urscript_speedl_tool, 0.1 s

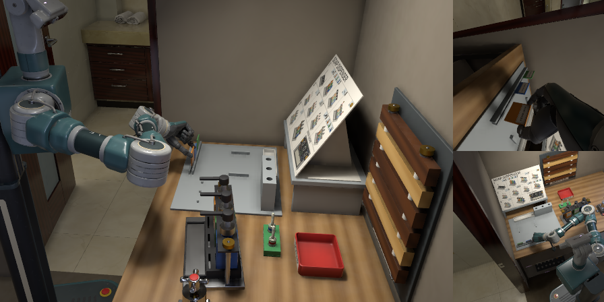R -107 665 1246, 71 71 -5, 8 0 100, 30, tips 15 15 124, 15 76 125, 6 44 66, -10 41 60, -21 40 54. Base. Camera 750, 1 47 88, 100 -2 0

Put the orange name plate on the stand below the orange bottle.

speedl(in_tool([-0.152, -0.123, -0.025, -0.03, 0.00, -0.03]), a=5)
rq_move(214)
set_thumb([0.000, 0.000, 0.000])
set_index([0.000, 0.000, 0.000])
set_middle([0.000, 0.000, 0.000])
set_ring([0.000, 0.000, 0.000])
set_little([0.000, 0.000, 0.000])
set_base([0.000, 0.000, 0.00])
